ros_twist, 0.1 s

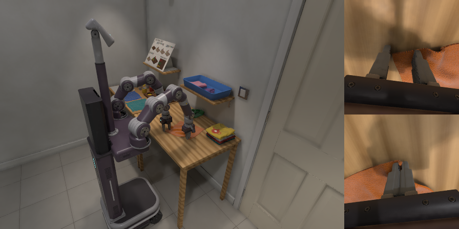R 501 -114 18, 6 4 -100, -100 3 -6, 5. L 416 77 15, 4 -3 -100, 99 -9 5, 41. Base. Camera -300 -1074 951, 48 72 -50, 84 -55 2

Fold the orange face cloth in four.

right_twist: {linear: {x: 0.000, y: 0.000, z: 0.000}, angular: {x: 0.00, y: 0.00, z: 0.00}}
right_gripper: {position: 0.000}
left_twist: {linear: {x: 0.000, y: 0.000, z: 0.000}, angular: {x: 0.00, y: 0.00, z: 0.00}}
left_gripper: {position: 0.038}
cmd_vel: {linear: {x: 0.000, y: 0.000}, angular: {z: 0.00}}
